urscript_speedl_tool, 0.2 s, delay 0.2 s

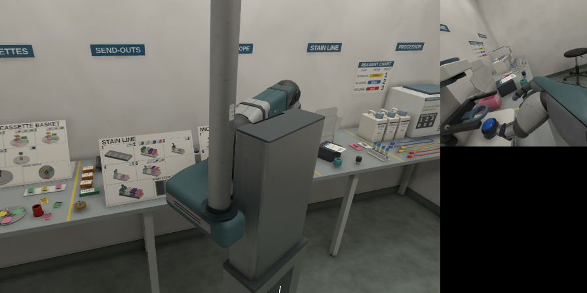R 431 669 1336, -6 44 90, 100 -1 8, 41, tips 15 9 125, 15 86 126, 7 44 74. Base. Camera 796, 1 43 90, 100 -3 0

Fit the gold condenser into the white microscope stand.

speedl(in_tool([0.161, -0.138, -0.104, 0.14, -0.08, -0.06]), a=5)
rq_move(144)
set_thumb([0.000, 0.000, 0.000])
set_index([0.000, 0.000, 0.000])
set_middle([0.000, 0.000, 0.000])
set_base([0.000, 0.000, 0.00])
